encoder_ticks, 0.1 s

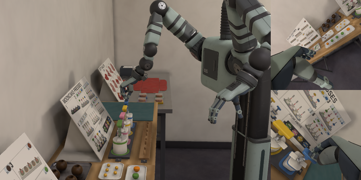R joints 140 16 21 129 38 22 20, 463 -220 145, 0 1 -100, 95 -32 0, 0, tips 12 39 102, 19 37 104, 3 39 104, -8 34 50. L joints 156 10 -82 126 -62 -16 -48, 306 471 272, 0 0 -100, -100 0 0, 81, tips 13 10 103, 18 -89 104, 3 -89 105, -11 -90 102. Torso joints 806. Base. Camera 805 1329 625, -23 -94 -26, -97 25 -2
3637,2235,2282,3519,2477,2297,2272,0,12,39,102,19,37,104,3,39,104,-8,34,50,3826,2167,1114,3478,1342,1870,1503,81,13,10,103,18,-89,104,3,-89,105,-11,-90,102,806,0,0,2048

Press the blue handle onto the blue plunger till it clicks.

3653,2234,2284,3527,2482,2286,2276,0,14,49,98,18,35,102,4,36,101,-8,34,50,3829,2169,1111,3476,1340,1867,1501,81,13,10,103,18,-89,104,3,-89,105,-11,-90,102,806,0,0,2048
